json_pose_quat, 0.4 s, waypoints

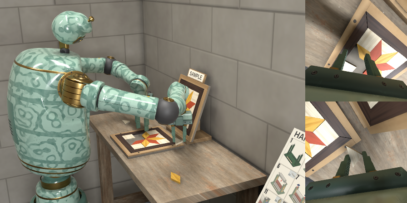R 516 -153 857, 1 0 -100, 92 -38 1, 33. L 434 73 849, 1 -1 -100, 36 -93 1, 48. Base. Camera -174 -1552 1512, 36 88 -30, 92 -39 -3
{"right": {"position": [0.516, -0.153, 0.857], "rotation": [0.003, 0.831, 0.557, 0.001], "gripper": 0.033}, "left": {"position": [0.434, 0.073, 0.849], "rotation": [0.005, 0.983, 0.185, 0.003], "gripper": 0.048}, "base": [0.000, 0.000, 0.000]}

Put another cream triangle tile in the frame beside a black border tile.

{"right": {"position": [0.477, -0.064, 0.857], "rotation": [0.001, 0.929, 0.370, -0.002], "gripper": 0.000}, "left": {"position": [0.501, 0.184, 0.850], "rotation": [0.002, 0.999, -0.031, 0.006]}}
